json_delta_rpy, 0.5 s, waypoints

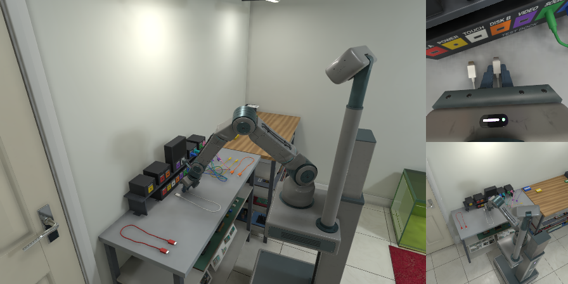R 635 65 15, 48 -15 -87, -30 -95 -1, 16. Base. Camera 64 1117 848, 33 -85 -42, -93 -36 0

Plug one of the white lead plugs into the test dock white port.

{"arm": {"position": {"x": 0.0, "y": 0.0, "z": 30.0}, "rotation": {"roll": 0.2, "pitch": 0.2, "yaw": 0.0}, "grip": 0.00}, "base": {"forward": 0.4, "left": 0.0, "turn_left": 0.1}}
